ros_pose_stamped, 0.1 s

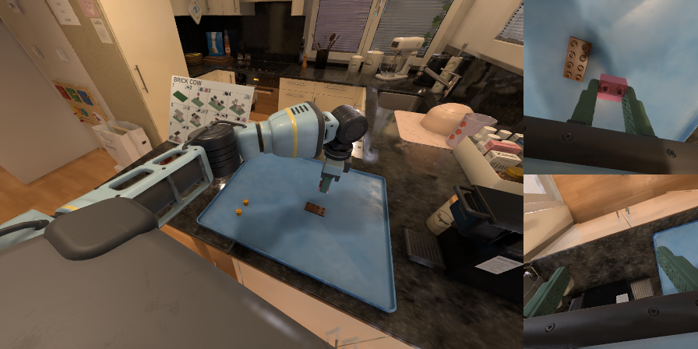R 289 -286 1168, 0 0 -100, 0 100 0, 110. L 583 56 983, 1 0 -100, 99 15 1, 30. Base. Head 30 43. Camera 150 40 1385, 64 36 -68, 49 -87 0
right_pose: {position: {x: 0.2890, y: -0.2864, z: 1.1678}, orientation: {x: 0.000, y: 1.000, z: 0.000, w: 0.000}}
right_gripper: {position: 0.1100}
left_pose: {position: {x: 0.5832, y: 0.0564, z: 0.9831}, orientation: {x: 0.653, y: 0.758, z: 0.004, w: 0.002}}
left_gripper: {position: 0.0303}
base: {forward: 0.0000, left: 0.0000, turn_left: 0.000}
head: {pan: 0.518, tilt: 0.750}

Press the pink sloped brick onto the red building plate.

right_pose: {position: {x: 0.2889, y: -0.2856, z: 1.1681}, orientation: {x: 0.000, y: 1.000, z: 0.000, w: 0.001}}
left_pose: {position: {x: 0.5633, y: 0.1095, z: 1.0021}, orientation: {x: 0.656, y: 0.755, z: 0.002, w: 0.000}}
left_gripper: {position: 0.0203}
base: {forward: 0.0000, left: 0.0001, turn_left: 0.000}
